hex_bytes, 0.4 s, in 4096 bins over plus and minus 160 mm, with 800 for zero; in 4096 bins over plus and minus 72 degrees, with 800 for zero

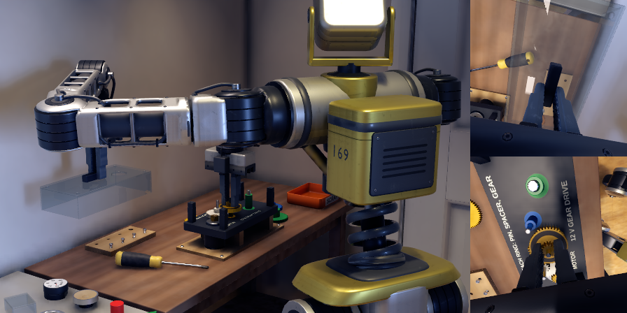R -12 498 1616, 0 100 0, 84 0 -55, 15. L -294 396 1490, 0 100 0, -84 0 55, 13. Base. Camera 600, 0 24 97, 100 0 0

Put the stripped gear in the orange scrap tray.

8057FD759800800800FFF800800800800800800FFF800800800
